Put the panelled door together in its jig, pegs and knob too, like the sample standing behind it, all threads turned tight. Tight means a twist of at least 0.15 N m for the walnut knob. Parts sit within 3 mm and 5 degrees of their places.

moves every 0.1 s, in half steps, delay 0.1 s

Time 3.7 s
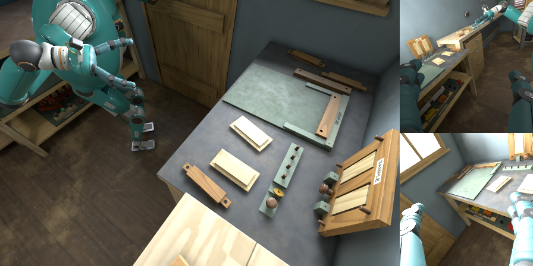C556 R447585369594527523512536408126t500425646i512574647m488574647e334616369 L472583512497516401403525507126t500575645i512426647m488426647e422624592

hold
B501499497
B504498490
B509495480
B514493470
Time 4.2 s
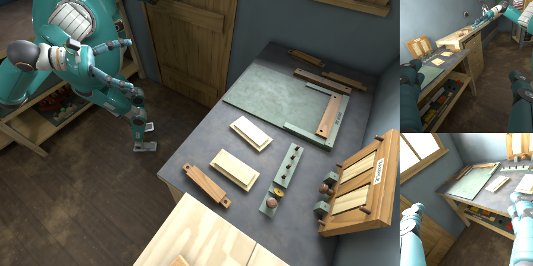C556 R445585366594526520509536407126t500425646i512574647m488574647e332616369 L474583509494516401404525510126t500575645i512426647m488426647e428624589

B518490461
B521488452
B524485444
B527484437
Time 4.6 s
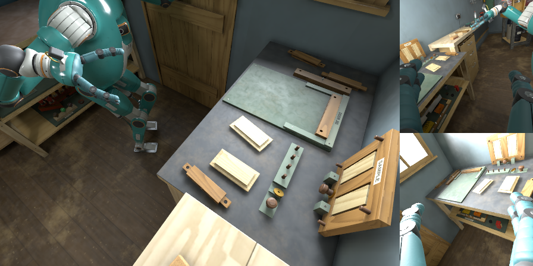C556 R437585352596527506496536407126t500425646i512574647m488574647e326616371 L487583489480516403406525523126t500575645i512426647m488426647e452624576

B529482432
B531481427
B533479423
B534479421
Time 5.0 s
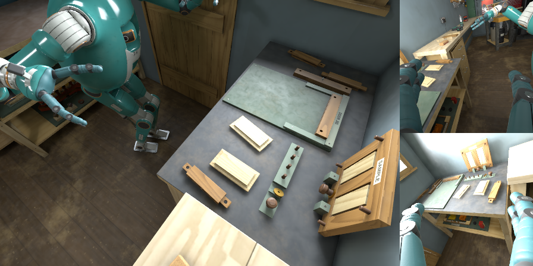C556 R424585336596527488479536409126t500425646i512574647m488574647e320616374 L498583460462516409412525541126t500575645i512426647m488426647e476624556

B534479420
B533479420
B533479422
B532480424
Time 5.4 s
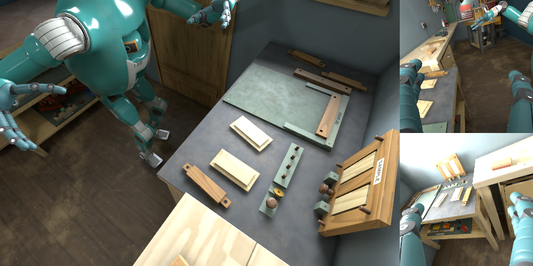C556 R400585316589527463455536418126t500425646i512574647m488574647e309616382 L505583416439516422426525563126t500575645i512426647m488426647e512624510

B531481429
B528483434
B525485440
B522486447
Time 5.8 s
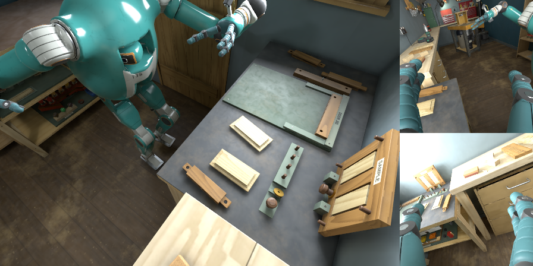C556 R379585306579527445439536429126t500425646i512574647m488574647e303616390 L502583383424516437441525577126t500575645i512426647m488426647e528624473

B519489456
B516491465
B512494474
B507496484
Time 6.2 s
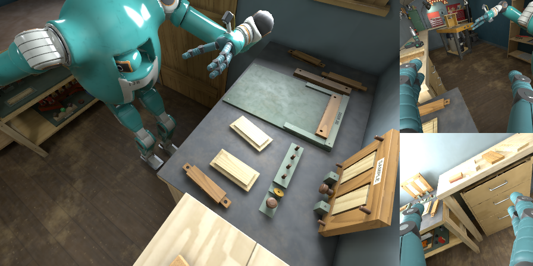C556 R366586303573527437432536437126t500425646i512574647m488574647e300616394 L498583365418516445450525583126t500575645i512426647m488426647e534624452

hold
hold
hold
hold
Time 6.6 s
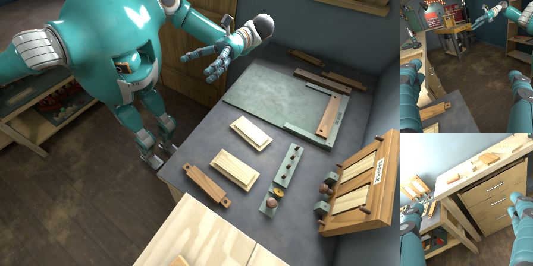C556 R365585303572527436431536437126t500425646i512574647m488574647e300616395 L497583364417516446451525583126t500575645i512426647m488426647e534624450

hold
hold
hold
R500498500 L500498500
R499486501499500499500e503506491 L499482501499500499500e496486499
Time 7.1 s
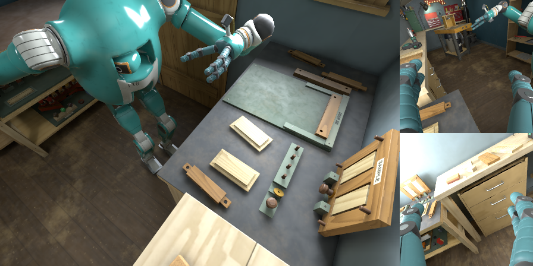C556 R365585303572527436431536437126t500425646i512574647m488574647e300616395 L497583364417516446451525583126t500575645i512426647m488426647e534624450

R497466503497500497500e504504481 L497460503e489464498
R496454504e500492473 L496446504497500497500e483446501
R496454502e496484472 L496450502e479444502
R500460500e495482470 L500464500e475450507
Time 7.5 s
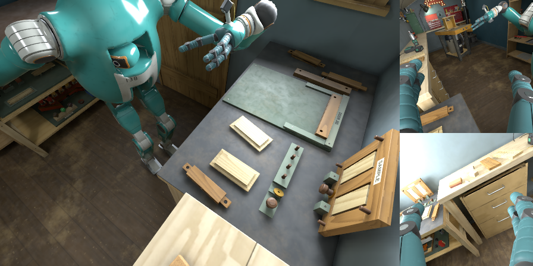C556 R364577304573524436432536437126t500425646i512574647m488574647e300616391 L496573365418516446451527583126t500575645i512426647m488426647e532617449

R504478496e496488475 L504486496503500503500e476464508
R505498494503500503500e501498479 L507508493504500504500e485488505
Re504502487 L504516496
L501506499
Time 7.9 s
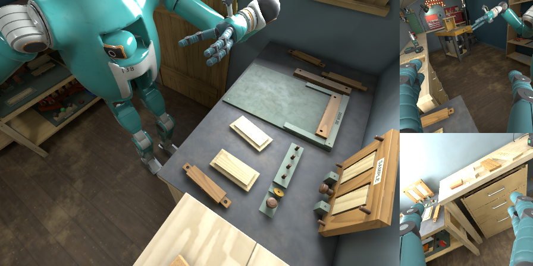C556 R365574303572526436431537437126t500425646i512574647m488574647e300613385 L497572364417516446451525583126t500575645i512426647m488426647e527609451

hold
hold
hold
hold
hold
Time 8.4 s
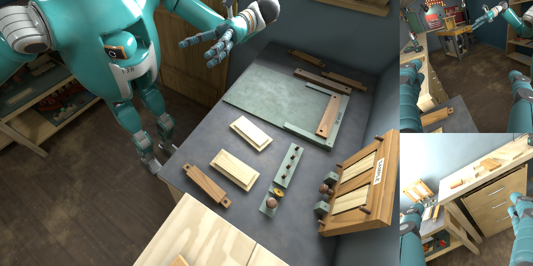C556 R365574303572526436431537437126t500425646i512574647m488574647e300614385 L497572364417516446451525583126t500575645i512426647m488426647e528609450

hold
R500500500
hold
B501500500
B508502500
B521504500
B536507500
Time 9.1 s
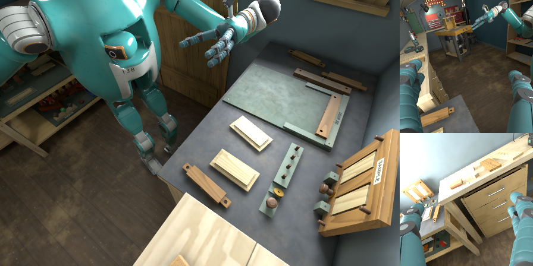C556 R366574302572526436431537437126t500425646i512574647m488574647e301614384 L498571363417516446451525583126t500575645i512426647m488426647e529609450

B547509499
B555511499
B558511499
B558511499
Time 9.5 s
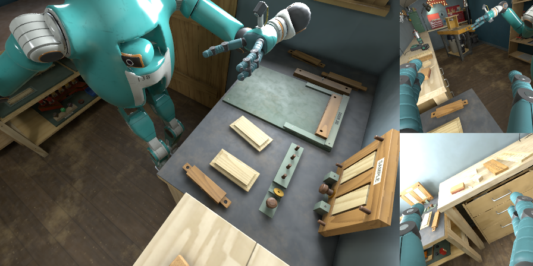C556 R385574290572526436431537437126t500425646i512574647m488574647e317614374 L517572350417516446451525583126t500575645i512426647m488426647e545609439

B554510499
B546509500
B534507500
B521504500
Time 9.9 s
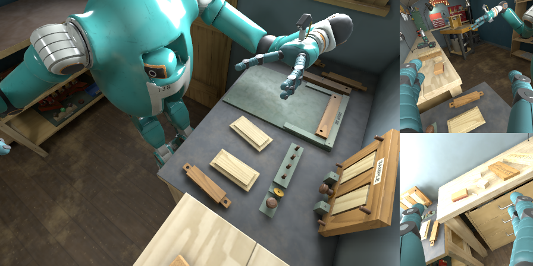C556 R406574276572527436431536438126t500425646i512574647m488574647e340614359 L538572336417516447451525584126t500575645i512426647m488426647e568609423

hold
R493500504500500500500
hold
hold
